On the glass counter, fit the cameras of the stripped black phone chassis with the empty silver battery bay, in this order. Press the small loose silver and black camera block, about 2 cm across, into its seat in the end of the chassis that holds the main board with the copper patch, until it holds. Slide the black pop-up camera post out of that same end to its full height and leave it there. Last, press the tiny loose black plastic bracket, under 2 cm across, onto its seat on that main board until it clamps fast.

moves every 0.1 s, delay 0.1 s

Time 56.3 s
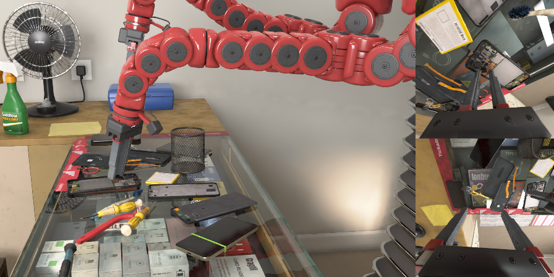C516 R448555566479598499505500400080e507502581 L448599513476596514451501413019e514524507

L502494499
L503487499500500500517
L506476497
L510466495500500500531
Re499497499 L513461493e509489502
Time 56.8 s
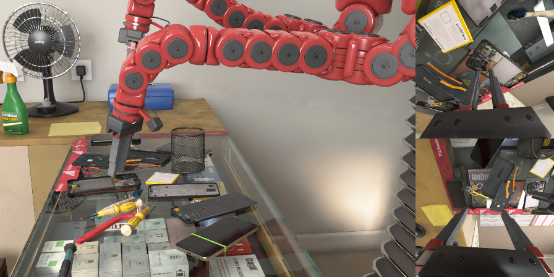C516 R448555566479598499505500400080e507502581 L449595513476596514451501413026e515521507

Re499496499 L514463493500500500522e509493501
L511470494
L508480495
L505488497
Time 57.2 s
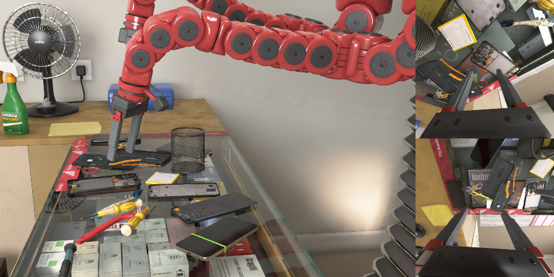C516 R448555566479598499505500400080e507501581 L452583511475596514451500413055e519519508

hold
hold
hold
hold
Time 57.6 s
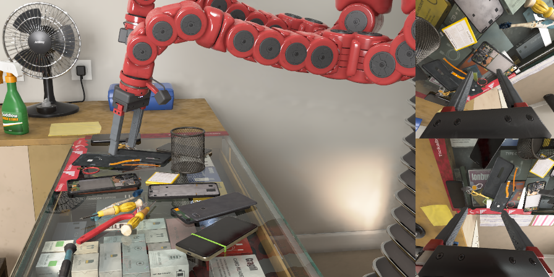C516 R448555566479598499505500400080e507501581 L453582510476596514451501413055e519518508

hold
L501499500
hold
hold
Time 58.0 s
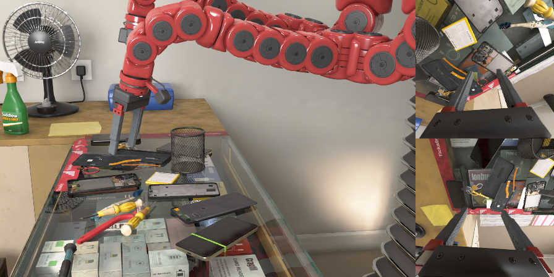C516 R448555566479598499505500400080e507501581 L453582510476596514451501413055e519518508

L501499500
hold
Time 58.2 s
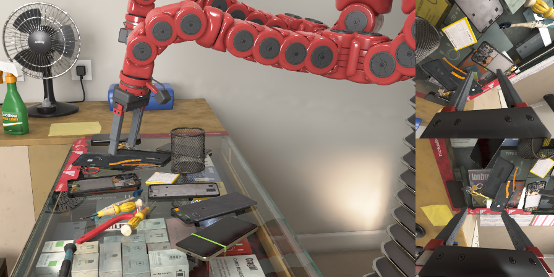C516 R448555566479598499505500400080e507501581 L453582510476596514451501413055e519518508

hold
hold
hold
hold
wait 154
done
